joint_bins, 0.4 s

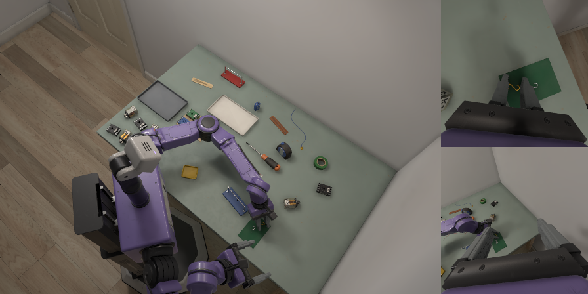R joints 142 89 102 131 64 112 -2, 377 -310 356, 82 12 -56, 17 -98 4, 94. L joints 89 11 93 85 73 76 -33, 490 -141 23, 5 -47 -88, -100 -9 -1, 27. Torso joints 584. Base. Camera 219 -447 1415, 12 45 -89, 97 -25 1

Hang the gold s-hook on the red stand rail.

128 128 128 128 128 128 128 255 139 129 135 127 135 138 125 69 128 128 128 128
